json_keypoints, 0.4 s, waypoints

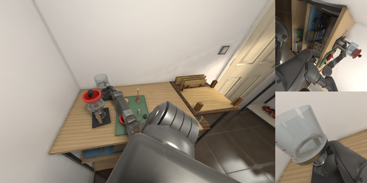R 600 -520 923, 85 22 -48, 25 -97 1, 53, tips 15 12 124, 23 79 125, 6 81 125, -10 43 56, -22 42 51. L 257 47 950, -4 -91 41, -30 41 86, 96, tips 15 12 123, 21 -106 124, 4 -106 125, -13 -107 122, -28 -104 102. Base. Head -63 41. Camera 29 -76 1481, 35 -68 -65, -89 -46 0
{"right": {"points": [497.3, -546.1, 979.6, 590.4, -484.9, 922.1, 608.9, -555.5, 923.0], "thumb": [15.0, 11.9, 124.4], "index": [23.4, 78.9, 125.5], "middle": [6.2, 80.8, 125.4], "ring": [-10.0, 42.9, 55.9], "little": [-21.8, 41.7, 50.8]}, "left": {"points": [262.1, 156.0, 900.6, 239.4, 70.6, 1000.4, 274.3, 23.3, 900.4], "thumb": [15.0, 12.0, 123.1], "index": [21.1, -105.6, 124.2], "middle": [4.0, -106.2, 125.3], "ring": [-12.6, -106.9, 121.5], "little": [-28.1, -104.4, 102.2]}, "base": [0.0, 0.0, 0.000], "head": [-1.097, 0.707]}

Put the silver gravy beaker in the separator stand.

{"right": {"points": [496.6, -545.9, 975.8, 591.6, -491.7, 918.5, 606.3, -548.2, 919.2], "thumb": [16.1, 29.8, 122.5], "index": [22.6, 68.9, 124.3], "middle": [6.0, 71.8, 124.0], "ring": [-10.2, 43.2, 55.7], "little": [-21.3, 41.3, 51.2]}, "left": {"points": [261.9, 156.1, 900.6, 239.2, 70.7, 1000.4, 274.1, 23.3, 900.5]}}
